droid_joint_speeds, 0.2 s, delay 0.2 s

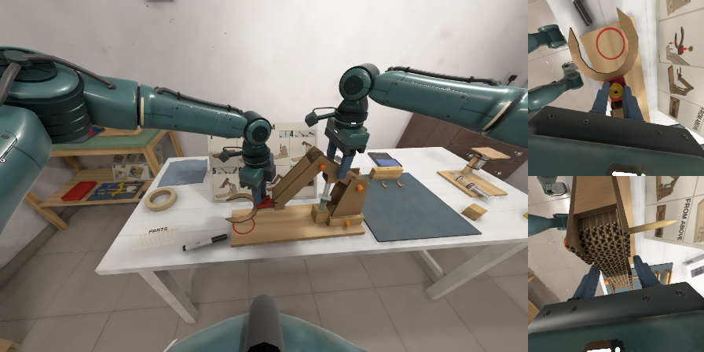R joints 106 38 -96 87 101 -95 130, 511 -196 238, 1 -2 -100, 99 15 0, 60. L joints 112 11 -119 85 117 -66 129, 484 11 154, 2 -5 -100, 91 -41 4, 24. Torso joints 326. Base. Head 0 38. Camera 115 0 516, 79 0 -62, 0 -100 0

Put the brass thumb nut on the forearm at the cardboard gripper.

[-0.01, 0.00, 0.00, 0.00, 0.00, 0.01, 0.00, 0.82, -0.12, 0.10, 0.18, 0.04, -0.19, -0.08, -1.51, 1.00, 0.002, 0.000, 0.000, 0.00, 0.00, 0.00]
